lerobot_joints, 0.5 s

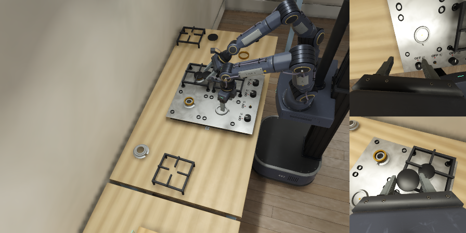R joints -59 59 -39 90 48 11 -34, 577 124 966, 60 31 -74, 46 -89 1, 60. L joints 28 11 16 101 -25 66 -15, 404 357 1021, 0 0 -100, -22 -98 0, 73. Torso joints 520. Base. Camera 201 1274 2180, 30 -53 -80, -93 -35 -12
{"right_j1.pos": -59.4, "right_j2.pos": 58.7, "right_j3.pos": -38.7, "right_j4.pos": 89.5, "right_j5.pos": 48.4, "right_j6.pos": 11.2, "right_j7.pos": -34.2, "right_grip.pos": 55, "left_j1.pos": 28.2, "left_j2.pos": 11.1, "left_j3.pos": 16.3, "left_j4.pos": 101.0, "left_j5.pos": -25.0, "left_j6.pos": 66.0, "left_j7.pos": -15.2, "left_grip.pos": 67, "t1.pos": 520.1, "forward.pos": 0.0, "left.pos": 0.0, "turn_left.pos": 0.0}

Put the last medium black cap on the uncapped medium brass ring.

{"right_j1.pos": -60.9, "right_j2.pos": 79.1, "right_j3.pos": -48.3, "right_j4.pos": 59.5, "right_j5.pos": 46.2, "right_j6.pos": 26.4, "right_j7.pos": -15.6, "right_grip.pos": 41, "left_j1.pos": 28.1, "left_j2.pos": 11.1, "left_j3.pos": 16.4, "left_j4.pos": 101.0, "left_j5.pos": -25.0, "left_j6.pos": 66.0, "left_j7.pos": -15.2, "left_grip.pos": 67, "t1.pos": 520.1, "forward.pos": 0.0, "left.pos": 0.0, "turn_left.pos": 0.0}
